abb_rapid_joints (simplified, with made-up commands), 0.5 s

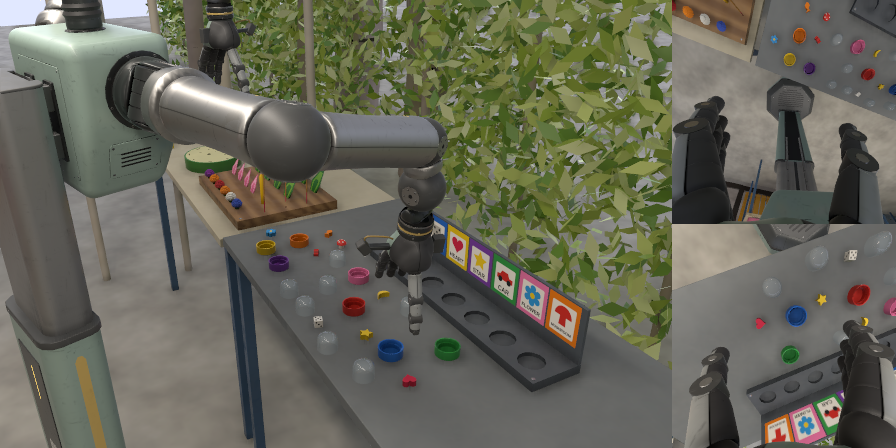R joints 70 100 -84 111 -71 9 41, 335 -516 179, 6 20 -98, 50 84 20, 126, tips 0 -75 145, 23 74 147, 0 74 147, -23 74 147. L joints 144 28 -110 121 -71 44 -88, 398 100 459, 0 0 -100, 0 -100 0, 126, tips 0 76 145, 23 -74 147, 0 -74 147, -23 -74 147. Torso joints 845. Base. Camera -397 -1148 780, 61 67 -43, 73 -68 -2
T_ROB_R: MoveAbsJ [70.5,100.4,-84.3,110.6,-70.8,9.0,40.9], v10, fine, tool0;
T_ROB_R: g_MoveTo 126.1;
T_ROB_R: Set_thumb [0.0,-75.3,145.1];
T_ROB_R: Set_index [23.0,73.6,146.7];
T_ROB_R: Set_middle [0.0,73.6,146.7];
T_ROB_R: Set_ring [-23.0,73.6,146.7];
T_ROB_L: MoveAbsJ [143.6,27.8,-109.5,121.0,-71.2,43.7,-87.7], v10, fine, tool0;
T_ROB_L: g_MoveTo 126.1;
T_ROB_L: Set_thumb [0.0,75.7,144.9];
T_ROB_L: Set_index [23.0,-74.0,146.6];
T_ROB_L: Set_middle [0.0,-74.0,146.6];
T_ROB_L: Set_ring [-23.0,-74.0,146.6];
Set_torso [844.6];
Set_base [0.0,0.0,0.0];

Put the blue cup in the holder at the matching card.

T_ROB_R: MoveAbsJ [80.3,93.1,-96.9,112.8,-70.9,1.8,42.4], v150, fine, tool0;
T_ROB_L: MoveAbsJ [143.6,27.8,-109.5,120.9,-71.3,43.9,-87.8], v10, fine, tool0;
Set_torso [843.7];
Set_base [-0.1,0.2,0.0];
